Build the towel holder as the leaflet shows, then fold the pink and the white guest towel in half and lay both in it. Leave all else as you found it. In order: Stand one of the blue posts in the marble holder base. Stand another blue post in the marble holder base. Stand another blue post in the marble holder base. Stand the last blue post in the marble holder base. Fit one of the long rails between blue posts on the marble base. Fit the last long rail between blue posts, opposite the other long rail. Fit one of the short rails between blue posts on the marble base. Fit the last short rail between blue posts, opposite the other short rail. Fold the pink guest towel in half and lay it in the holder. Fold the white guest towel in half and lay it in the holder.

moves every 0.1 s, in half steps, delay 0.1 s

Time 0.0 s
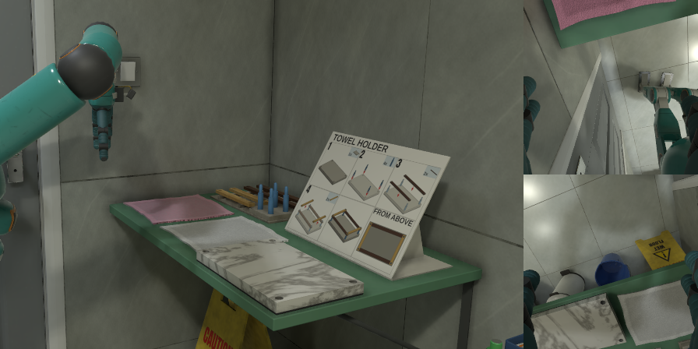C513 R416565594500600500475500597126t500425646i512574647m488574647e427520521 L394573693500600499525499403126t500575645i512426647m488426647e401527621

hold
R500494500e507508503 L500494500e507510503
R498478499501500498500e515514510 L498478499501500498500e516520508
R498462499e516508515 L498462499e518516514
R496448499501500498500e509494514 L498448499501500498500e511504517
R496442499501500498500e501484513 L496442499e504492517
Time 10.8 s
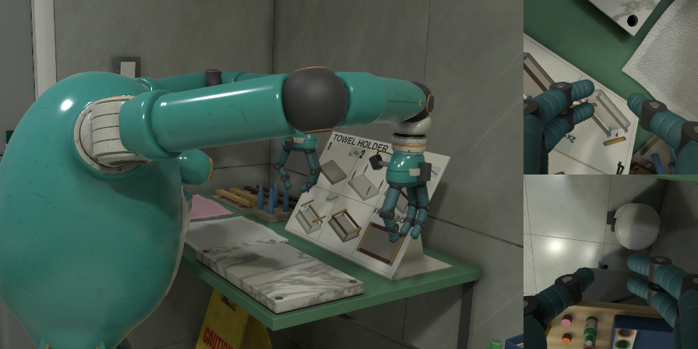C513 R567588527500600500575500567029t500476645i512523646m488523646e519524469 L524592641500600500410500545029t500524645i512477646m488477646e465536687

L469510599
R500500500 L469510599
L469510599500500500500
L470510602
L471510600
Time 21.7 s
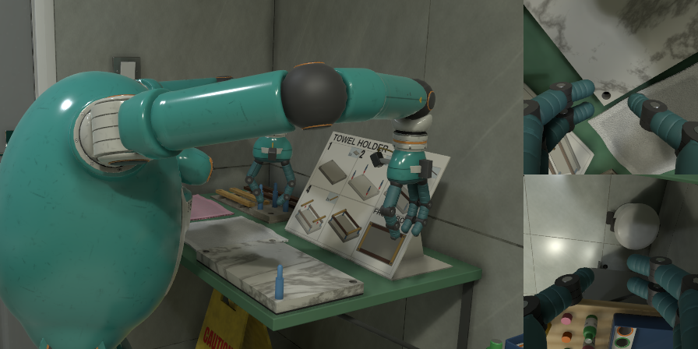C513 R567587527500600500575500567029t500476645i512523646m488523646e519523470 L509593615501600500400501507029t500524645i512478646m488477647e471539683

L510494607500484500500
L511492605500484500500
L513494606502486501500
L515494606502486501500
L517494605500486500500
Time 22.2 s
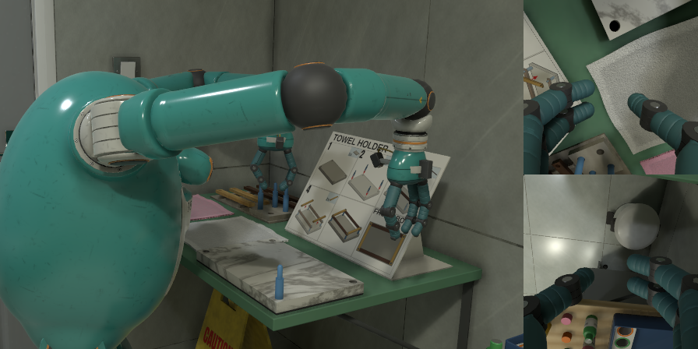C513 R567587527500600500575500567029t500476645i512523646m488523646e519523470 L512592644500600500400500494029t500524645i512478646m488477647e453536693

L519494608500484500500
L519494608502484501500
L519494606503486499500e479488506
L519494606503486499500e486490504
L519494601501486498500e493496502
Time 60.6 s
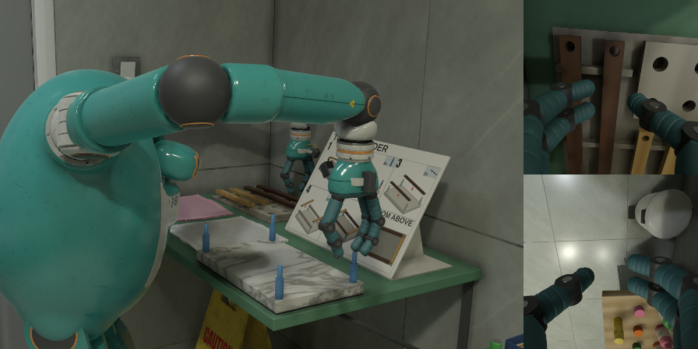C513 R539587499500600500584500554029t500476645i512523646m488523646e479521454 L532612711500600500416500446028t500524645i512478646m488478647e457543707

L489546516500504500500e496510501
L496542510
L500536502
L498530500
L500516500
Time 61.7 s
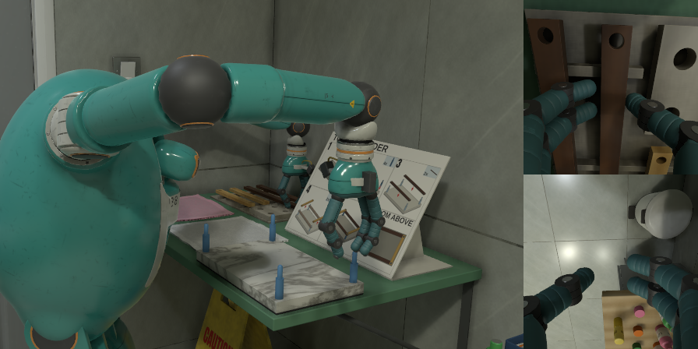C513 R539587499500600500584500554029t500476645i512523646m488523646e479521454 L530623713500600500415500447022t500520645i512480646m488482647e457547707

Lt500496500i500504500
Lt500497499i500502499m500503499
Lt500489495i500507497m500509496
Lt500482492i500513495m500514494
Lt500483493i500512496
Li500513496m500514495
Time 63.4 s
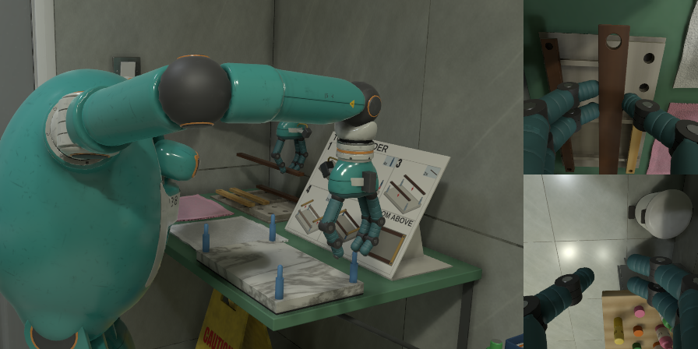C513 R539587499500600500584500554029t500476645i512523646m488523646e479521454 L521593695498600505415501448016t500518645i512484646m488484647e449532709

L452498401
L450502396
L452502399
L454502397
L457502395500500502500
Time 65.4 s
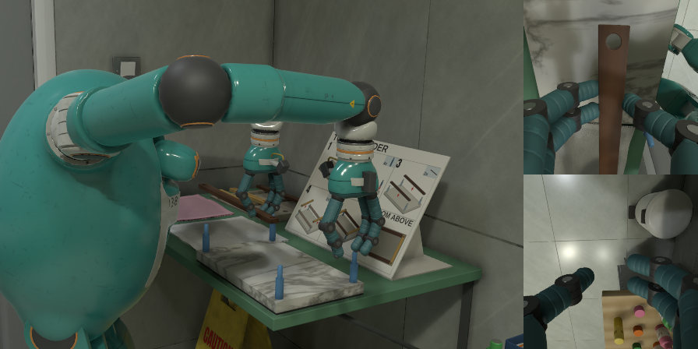C513 R539587499500600500584500554029t500476645i512523646m488523646e479522454 L504595578497600506414500449016t500517645i512484646m488484647e503542650

L530502392
L530502392
L530502395
L526504407e493490408
L521506424
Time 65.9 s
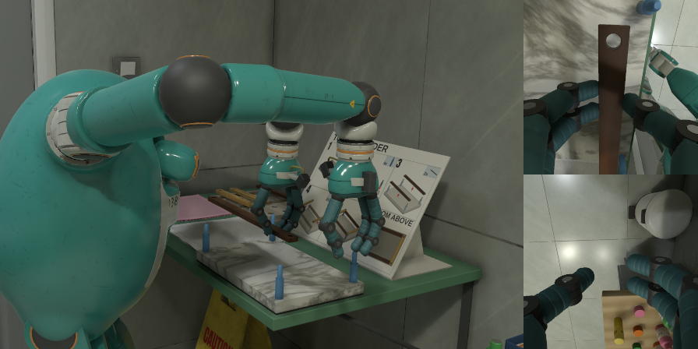C513 R539587499500600500584500554029t500476645i512523646m488523646e479522454 L511595550496600506414500449016t500517645i512484646m488484647e504541622

L516520452498502498500
L509532473
L504524488
hold
hold
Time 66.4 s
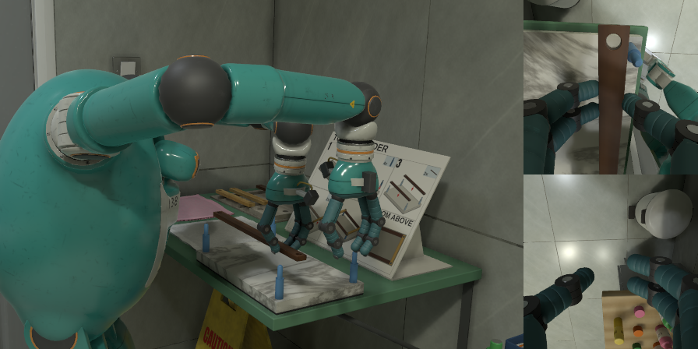C513 R539587499500600500584500554029t500476645i512523646m488523646e479522454 L513600543497600505413500450016t500517645i512484646m488484647e503544614

hold
L479504507498500502500
L460508510
L460510510498502502500
L470510507498502502500
L483514505
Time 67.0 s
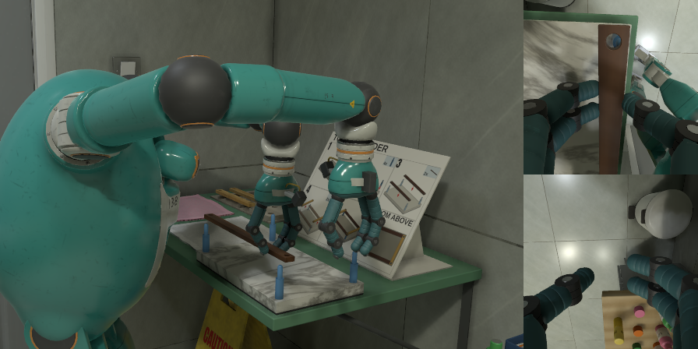C513 R539587499500600500584500554029t500476645i512523646m488523646e479522454 L506602544497600503413499451016t500517645i512484646m488484647e504546618

L493518503
L500518500
L500516498
L500510498
Lt500486495
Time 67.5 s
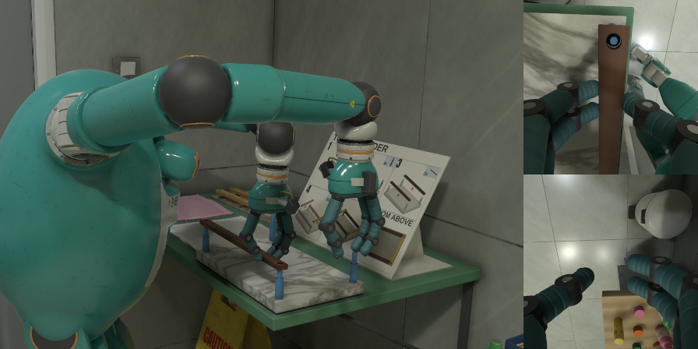C513 R539587499500600500584500554029t500476645i512523646m488523646e479522454 L505606545496600503413498451016t500517645i512484646m488484647e503548618

hold
hold
L500510500
L500518500
L500522502
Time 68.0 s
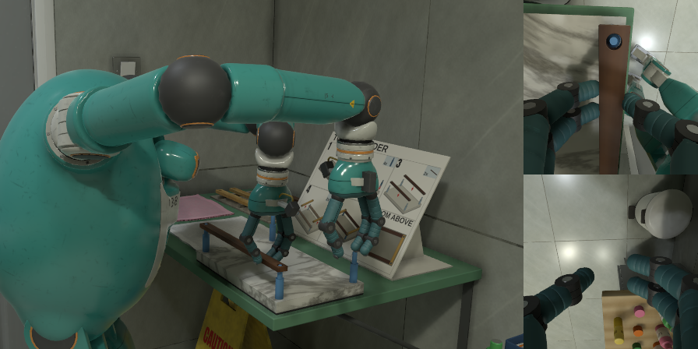C513 R539587499500600500584500554029t500476645i512523646m488523646e479522454 L505608544496600503413498451016t500518645i512484646m488484646e503550618

L500520502t500490496i500507497m500509496
L500514500t500496499i500503499m500503499
Lt500501500i500499500m500499500
L500504502500500500500t500502500i500498500m500498500
Lt500503500i500497500m500497500
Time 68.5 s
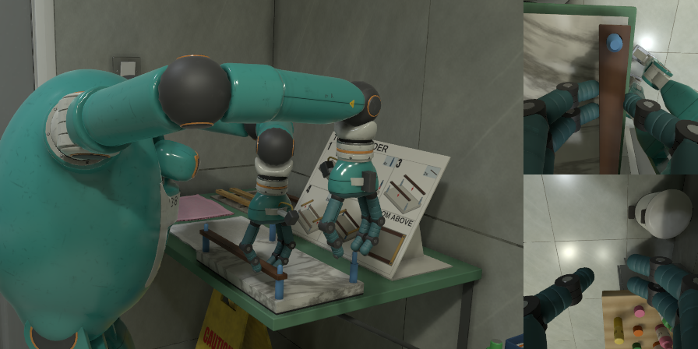C513 R539587499500600500584500554029t500476645i512523646m488523646e479522454 L505611544496600503413498451019t500519645i512483646m488483646e503551618

L500500500i500497500m500497500
Lt500502500
Lm500497500
Li500499500
Li500499501
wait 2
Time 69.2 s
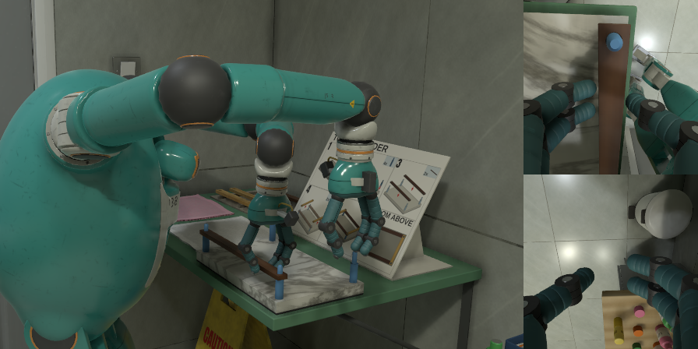C513 R539587499500600500584500554029t500476645i512523646m488523646e479522454 L505611545496600502413498451027t500522645i512478647m488478646e503551618

L500492502
L499458504497500495500t500501500
L500426512495500493500
L498436534497500495500e508460540
L499466557e507476558
L497486579500498500500
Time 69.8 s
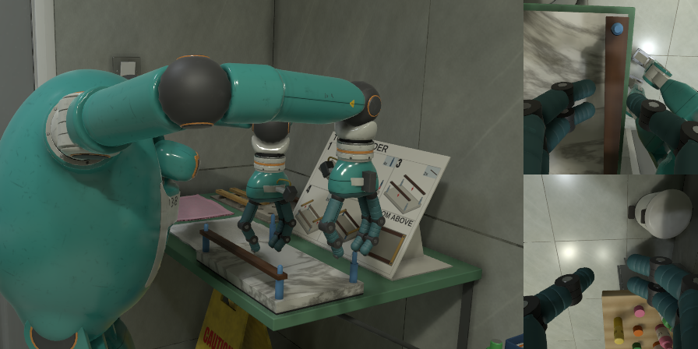C513 R539587499500600500584500554029t500476645i512523646m488523646e479522454 L505599550500600500413500451028t500523645i512478647m488478646e505544627

L496492595
L497494605
L496492609
L496492607
L497492605502498502500
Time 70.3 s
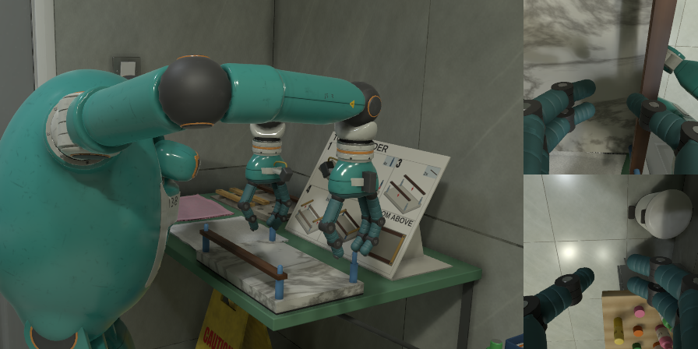C513 R539587499500600500584500554029t500476645i512523646m488523646e479522454 L504597576501600499413500450028t500523645i512478647m488478646e502544655

L497492605
L497492605
L498494607
L503492606500498500500
L506492607
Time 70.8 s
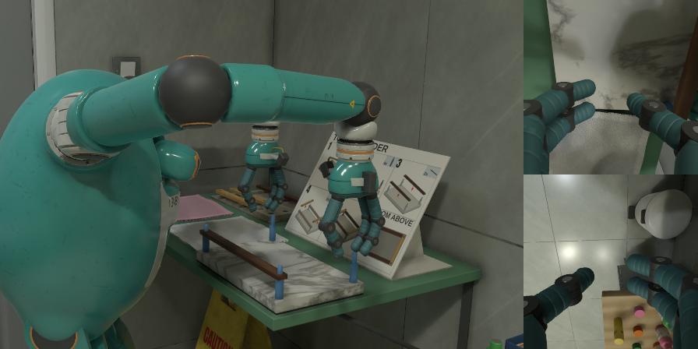C513 R539587499500600500584500554029t500476645i512523646m488523646e479522454 L504595605500600500414500449028t500523645i512478647m488478646e488542682

L509492605e426476579
L512492608
L515492604500498500500
L517494604
L521492605
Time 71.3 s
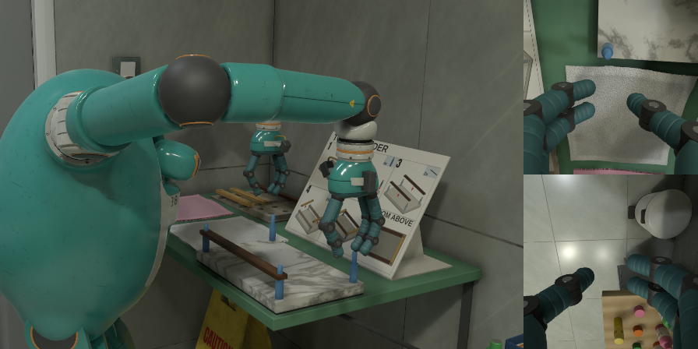C513 R539587499500600500584500554029t500476645i512523646m488523646e479521454 L507593634500600499415500448028t500523645i512478647m488478646e467536701

L525492604
L527492604
L531492603500498500500
L532492601
L536494601
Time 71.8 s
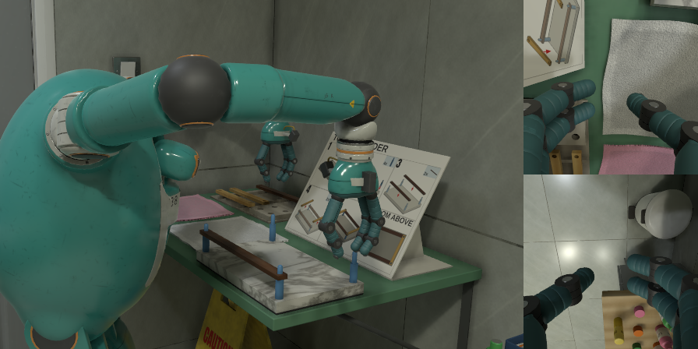C513 R539587499500600500584500554029t500476645i512523646m488523646e479521454 L515590662500600499415499447028t500523645i512478647m488478646e453532708

L538494602
L540492600502498498500
L540492598e504496499
L542492598
L544492599
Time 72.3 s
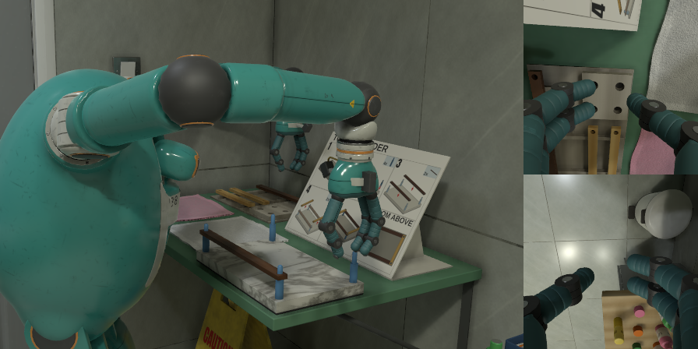C513 R539587499500600500584500554029t500476645i512523646m488523646e480522454 L525589689500600500416499446028t500523645i512478647m488478646e453532708

L543496596
L541506596502498498500
L539528592
L535550581
L525576559
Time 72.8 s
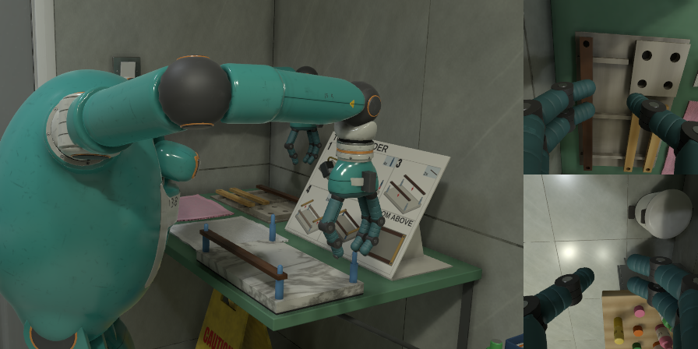C513 R539587499500600500584500554029t500476645i512523646m488523646e479522454 L536592714500600499416499445028t500523645i512478647m488478646e463538704

L516586537
L507578517
L503560507
L500534500
hold
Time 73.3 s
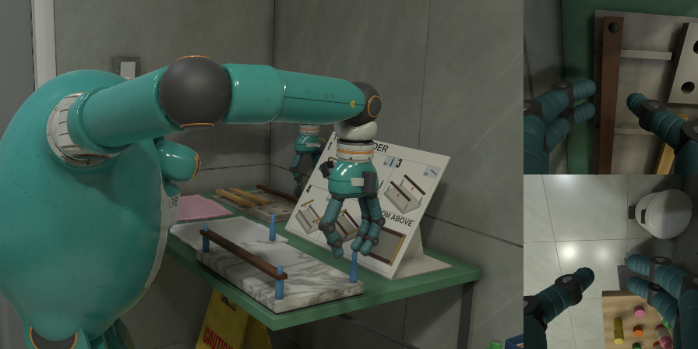C513 R539587499500600500584500554029t500476645i512523646m488523646e479522454 L539610722500600500416500445028t500523645i512478647m488478646e467547701

hold
hold
L503520494e507502495
L506540489500502500500
L508546489
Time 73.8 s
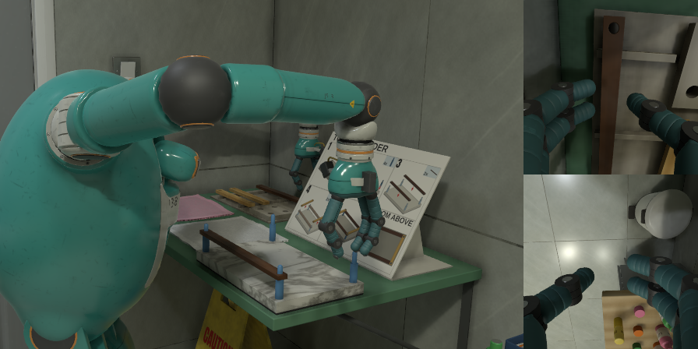C513 R539587499500600500584500554029t500476645i512523646m488523646e479521454 L540614721500600500416500445028t500523645i512478647m488478646e468548701

L503546494
L500536498
L500524500
L500514500
hold
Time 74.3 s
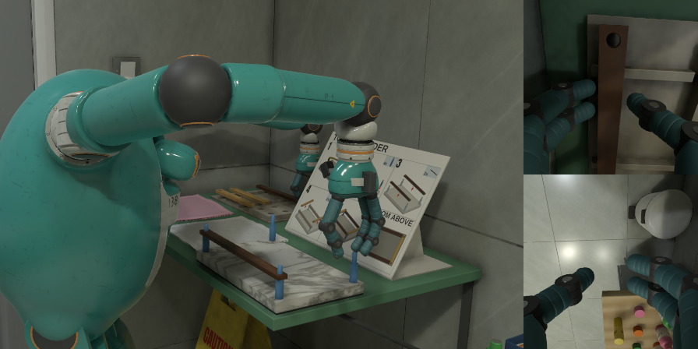C513 R539587499500600500584500554029t500476645i512523646m488523646e479521454 L540623719500600500416500446028t500523645i512478647m488478646e469552699

hold
Lt500496500i500505500m500504500
Lt500495500i500506500m500505500
Li500506500
Lt500495500m500505500
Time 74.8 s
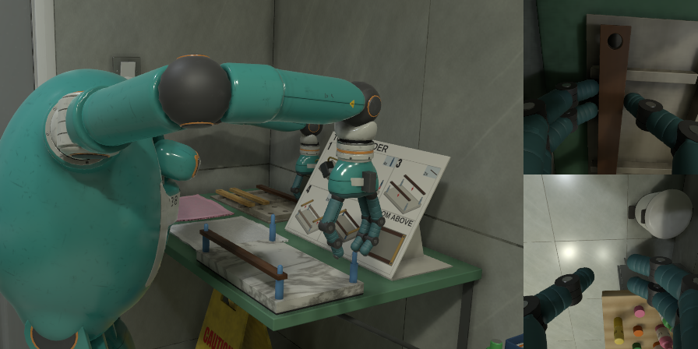C513 R539587499500600500584500554029t500476645i512523646m488523646e479521454 L541623719500600500416500446020t500520646i512483647m488482647e469552699

Lt500496498i500504498m500502499
Lt500489495i500509496m500508497
Lt500483492i500514494m500512495
Lt500484494i500513495
Lt500484494i500514495m500512496
